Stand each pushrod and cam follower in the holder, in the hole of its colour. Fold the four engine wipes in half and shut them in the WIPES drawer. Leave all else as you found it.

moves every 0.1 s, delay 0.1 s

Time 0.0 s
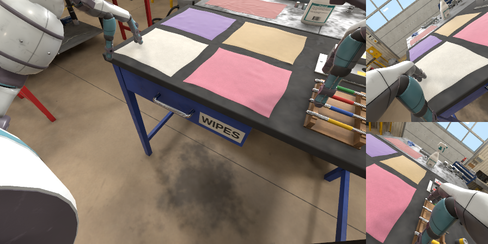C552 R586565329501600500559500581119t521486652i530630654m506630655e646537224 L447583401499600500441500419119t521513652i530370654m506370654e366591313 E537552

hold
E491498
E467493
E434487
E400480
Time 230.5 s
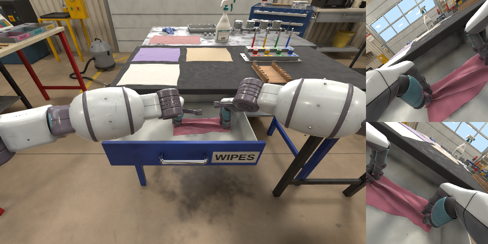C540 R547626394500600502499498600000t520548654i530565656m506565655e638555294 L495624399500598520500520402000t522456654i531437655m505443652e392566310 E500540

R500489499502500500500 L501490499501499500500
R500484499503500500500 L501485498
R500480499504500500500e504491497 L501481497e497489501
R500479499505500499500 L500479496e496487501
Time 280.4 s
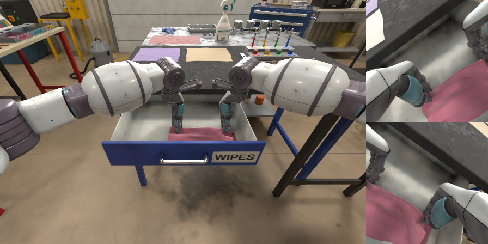C540 R547623385501590456499544590000t522548653i528567655m507567655e628554303 L495623385500590456500456410000t522453654i531434655m506432654e402564316 E500540

R500496501t500474500i501522499 L500496500t500526500i499477499m500481499
R500495501501500500500t500488500i502511499m500506498 L500495500501500500500t500512500i500489499m500493500
R500494500t500497500i501504500 L500494500t500503500m500498500
R500490499503500500500 L500491500503500500500i500499500
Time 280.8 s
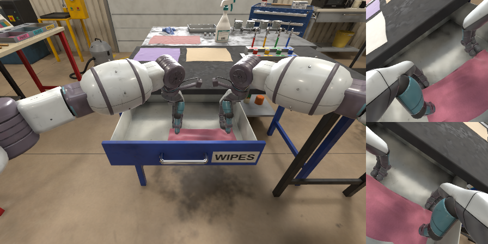C540 R547621386500591458500542591056t522520653i530595654m506597655e629553303 L495621386500591458500458409056t522481653i530405655m506404654e402563316 E500540

R500487499505500500500 L500487499505500500500t500499500
R500484498506500500500 L499484498506500500500
R499481498507500500500 L499482498507500500500
R499478498508500500500 L499479498508500500500
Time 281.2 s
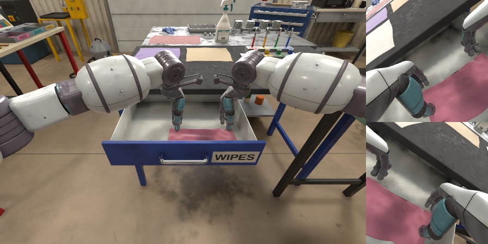C540 R547616386500593464500536593057t522520654i530597655m506597655e632552301 L495616386500593464500464407056t522480653i530404655m506404654e400561315 E500540

R499476497509500500500e511489492 L499476497509500500500e489487497
R498474496510500500500e510489492 L498473496510500500500
R497472496510500500500e511489491 L497472496510500500500
R496475496509500500500 L497476496509500500500
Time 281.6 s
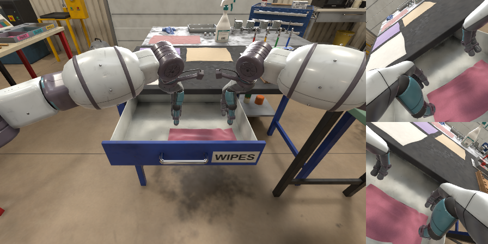C540 R546606385500597477500523597057t522520654i530597655m506597655e636548297 L494606385500597477500477403056t522480653i530404655m506404654e395556314 E500540

R498481497508500500500 L497481497508500500500
R499488499505500500500 L498488499505500500500
R499494499502500500500 L499494500502500500500
R500498500501500500500 L500498500
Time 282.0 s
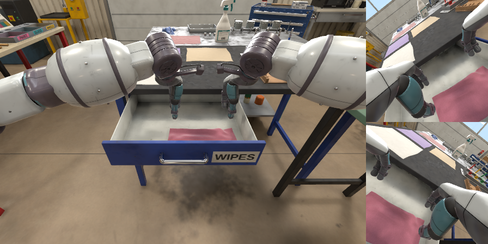C540 R545597384500599489500511599057t522520654i530597655m506597655e639545295 L493597384500599489500489401056t522480653i530404655m506404654e391553312 E500540

L500499500500500500500
hold
hold
R498497501t500503500i500497500m500497500 L499498501501500500500t500498500i500502500m500502500
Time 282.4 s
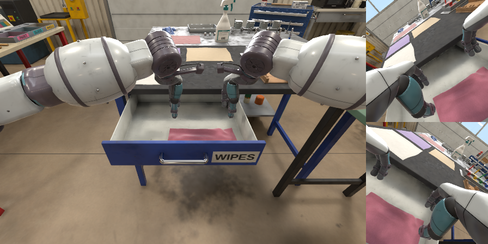C540 R545596384500599490500510599057t522520654i530597655m506597655e640545294 L493596384500599490500490401056t522480653i530404655m506404654e390553312 E500540

R497492503501500500500t500502500i500499500m500499500 L497493503t500495500i500505500m500505500
R493484506503500500500t500508499i500495499m500497499 L492485506503500500500t500499500i500501500m501500500
R490478509504500500500t500502500i500498500 L488477509504500500500t500492499i500504500m500502500
R486474512505500500500t500502500i500497500e490488510 L485473512505500500500t500499500i500501500m500501500e491486496
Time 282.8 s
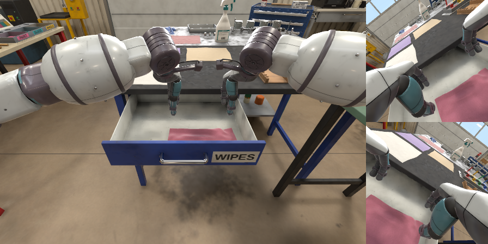C540 R544593386499600492500508600052t522522653i530594655m506595655e638544295 L491593386500600492500492400050t522477653i530407655m506407654e389552311 E500540

R483473516505500499500t500508499i500494500m500496500 L482474516505500500500t500497500i500502500m500501500e488486494
R479478521504500499500t500501500i500499500m500498500 L478480521504500500500t500492499i500506499m500504499e489490494
R475486525503500500500t500505499i500496499 L475486525503500499500t500499500i500501500m500501500e490494494
R473492530503500500500t500496500i500502500 L472492529502500499500t500502500i500499500m500501500
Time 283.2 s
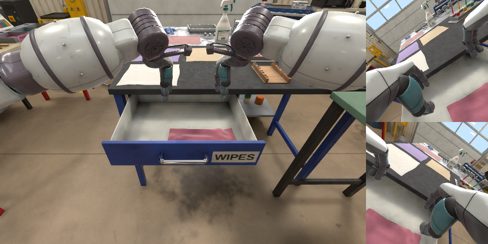C540 R536582393500600498500502600041t522529653i530589655m506591654e632539302 L483582393500600499500499400045t522474653i530409654m506408654e385546310 E500540

R471494532 L470494532502500500500
R469496532 L469496532
R469496532502500500500 L469496532502500500500
R469496532e464496520 L469496533e497496498
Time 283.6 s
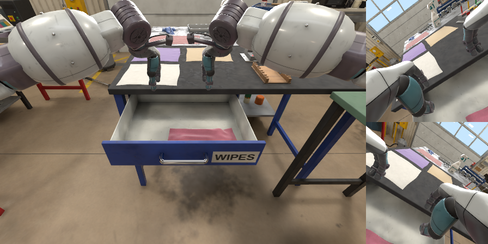C540 R524579406500600500500500600045t522525653i530591655m506591654e618538312 L471579406500600501500501400046t522475653i530409654m506409654e382546307 E500540

R470496532e463495519 L469496533e499495499
R471497533502500500500e461497517 L470496533e501497501
R472500534e461499516 L472499533502499500500e504499503
R474502534e460500515 L474502535e508500505
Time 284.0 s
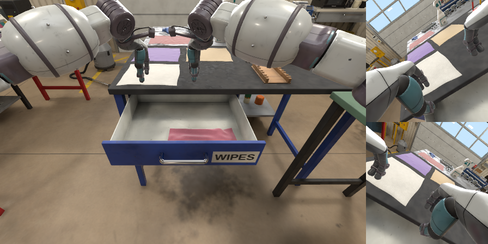C540 R511577421500600501500499600046t522525653i530591655m506591654e601536320 L457578421500600501500501400046t522475653i530409654m506409654e382544308 E500540

R476505535501500500500e458501513 L476505536501500500500e513500509
R478507536e456502512 L478507537500500500500
R479509536500500500500e454503509 L479508537500500500500
R480510535e451502508 L480509536
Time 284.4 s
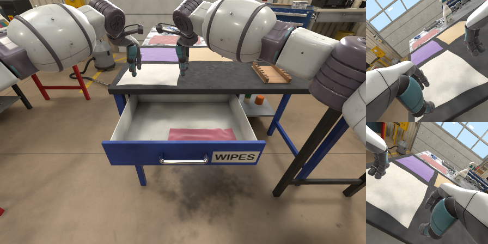C540 R500579436500600501500499600046t522525653i530591655m506591654e581536326 L446579436500600501500501400046t522475653i530409654m506409654e388544311 E500540

R481510534 L481509535500500500500
R483510530501500500500 L484509531
R487511526 L488510526
R492511519501500500500 L493512519
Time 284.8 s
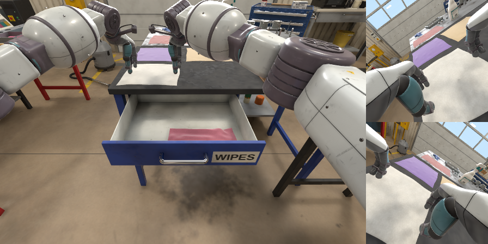C540 R491583450500600499499501600046t522525653i530591655m506591654e557537329 L437583451501600500500500400046t522475653i530409654m506409654e400544317 E500540

R497512513 L498512513
R500511509 L500510509
R500509506 L501508506
R500506504 L500506503
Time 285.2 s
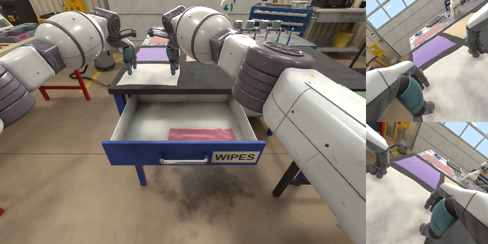C540 R489588456500600499499501600046t522525653i530591655m506591654e543539328 L435588457501600500500500400046t522475653i530409654m506409654e407545320 E500540

R500503502 L500503502
R500501501
hold
hold
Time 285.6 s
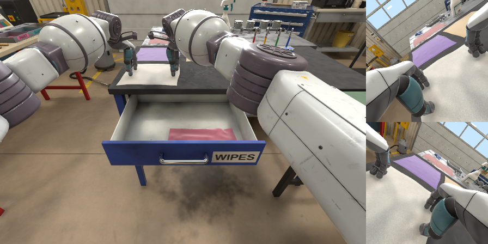C540 R489589457500600500499500600046t522525653i530591655m506591654e541539328 L435590458501600501500501400046t522475653i530409654m506409654e409545321 E500540

hold
hold
R500501500 L500502500
R500503500 L500503500
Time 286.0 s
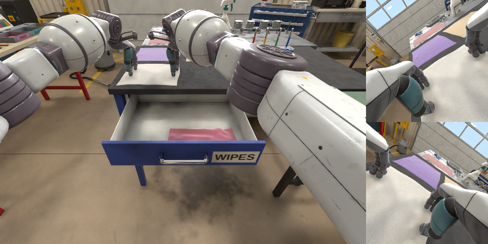C540 R489590457500600500499500600046t522525653i530591655m506591654e541540328 L435590458501600501500501400046t522475653i530409654m506409654e409546321 E500540

R500504500 L500504500
R500504500 L500503500
Rt500500501m500500501 L500504500
hold
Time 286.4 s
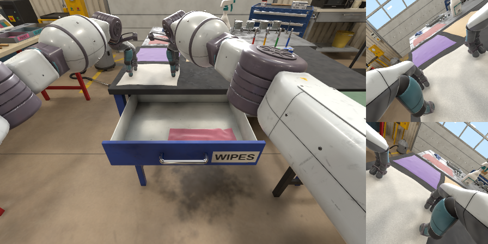C540 R489590458500600501499499600046t522525653i530591655m506592654e541540328 L435590458501600501500501400046t522475653i530409654m506409654e409546321 E500540

hold
Rt500499500
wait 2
Rt500504500i500497500m500496500 Lt500498500i500503500m500503500
Rt500508500i500493500m500493500 L500503501t500494500i500506500m500506500
R500503501t500511500i500490500m500490500 Lt500491500i500509500m500510500
Rt500501500i500499500m500498500 Lt500496500i500504500m500503500
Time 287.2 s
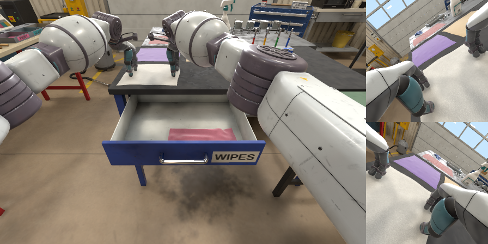C540 R489590458500600501499499600038t522530653i530587655m506590655e542540328 L435590458501600500500500400041t521474653i530412654m506413654e409546321 E500540

Rt500504499i500497499m500496499 Lt500495499
R500504500t500506499i500496499m500496499 Lt501491498i500503499m500501499
hold
Rt500505499
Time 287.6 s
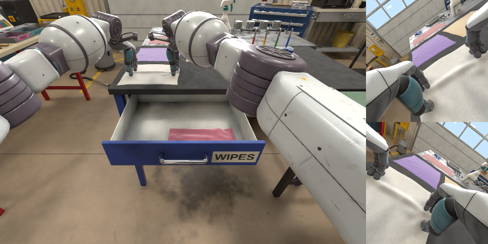C540 R489590458500600501499499600028t522536653i530581654m506586654e541540328 L435590458501600500500500400033t521470653i530417654m506416654e409546321 E500540

Rt500503499
Rt500503499i500498499m500496499 Li500501500
Ri500498500
Lt500497500
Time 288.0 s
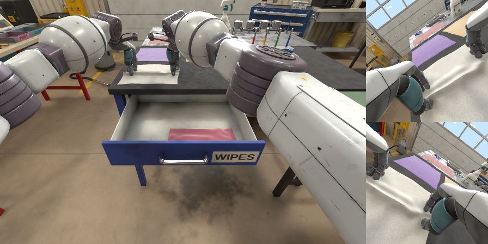C540 R489590458500600501499499600022t522539652i530579653m506583654e541540328 L435591458501600501500501400027t522466652i530419654m506417653e409546321 E500540

L500503501t500496500i500501500
hold
R500503500i500498500 Li500501500m500501500
Lt500496499i500502500m500502500
Rt500503500
Rm500499500 Lt500495499
Ri500497499 L500503501
Rt500503499m500498500 Li500501500
